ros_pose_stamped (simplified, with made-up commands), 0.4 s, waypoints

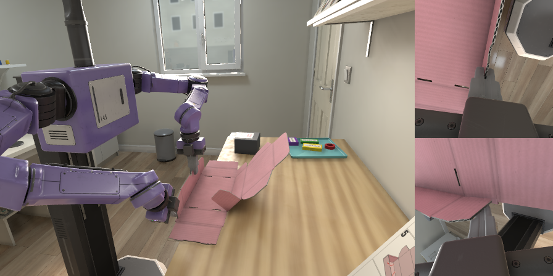R 380 -164 848, 0 64 -77, 2 -77 -64, 0. L 388 53 881, 3 0 -100, -100 -1 -3, 3. Base. Camera 658 -762 1305, -24 91 -33, 97 24 -5
right_pose: {position: {x: 0.3803, y: -0.1640, z: 0.8480}, orientation: {x: -0.939, y: -0.008, z: -0.002, w: 0.343}}
right_gripper: {position: 0.0000}
left_pose: {position: {x: 0.3878, y: 0.0531, z: 0.8813}, orientation: {x: -0.710, y: 0.704, z: -0.011, w: 0.014}}
left_gripper: {position: 0.0026}
base: {forward: 0.0000, left: 0.0000, turn_left: 0.000}

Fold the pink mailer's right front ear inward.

right_pose: {position: {x: 0.4371, y: -0.1100, z: 0.8454}, orientation: {x: -0.939, y: -0.010, z: 0.000, w: 0.343}}
left_pose: {position: {x: 0.3882, y: 0.0518, z: 0.8815}, orientation: {x: -0.710, y: 0.704, z: -0.012, w: 0.010}}
left_gripper: {position: 0.0000}
